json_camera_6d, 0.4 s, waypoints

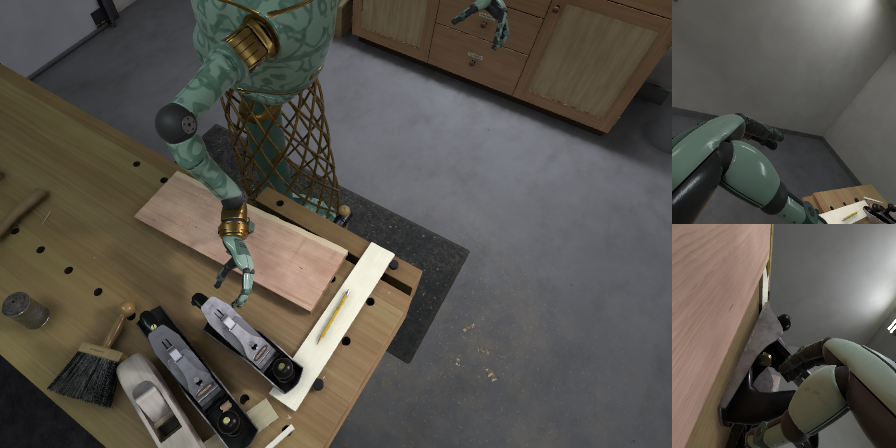R -224 144 940, -45 89 9, 69 41 -60, 65, tips 13 0 105, 18 76 106, 4 78 105. L 293 -404 944, -62 77 -17, -78 -57 26, 81, tips 13 10 103, 18 -89 104, 3 -89 105. Camera 1807, 0 -54 -84
{"right": {"position": [-0.224, 0.144, 0.940], "rotation": [0.574, 0.205, 0.793, 0.687, 0.406, -0.603], "gripper": 0.065, "thumb": [0.013, 0.000, 0.105], "index": [0.018, 0.076, 0.106], "middle": [0.004, 0.078, 0.105]}, "left": {"position": [0.293, -0.404, 0.944], "rotation": [-0.101, -0.288, -0.952, -0.781, -0.570, 0.256], "gripper": 0.081, "thumb": [0.013, 0.010, 0.103], "index": [0.018, -0.089, 0.104], "middle": [0.003, -0.089, 0.105]}}

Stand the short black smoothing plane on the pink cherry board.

{"right": {"position": [-0.242, 0.172, 0.930], "rotation": [0.595, 0.217, 0.774, 0.678, 0.380, -0.629], "gripper": 0.052, "thumb": [0.013, 0.007, 0.104], "index": [0.018, 0.073, 0.106], "middle": [0.004, 0.075, 0.105]}, "left": {"position": [0.294, -0.404, 0.944], "rotation": [-0.101, -0.289, -0.952, -0.781, -0.570, 0.256], "gripper": 0.081, "thumb": [0.013, 0.010, 0.103], "index": [0.018, -0.089, 0.104], "middle": [0.003, -0.089, 0.105]}}
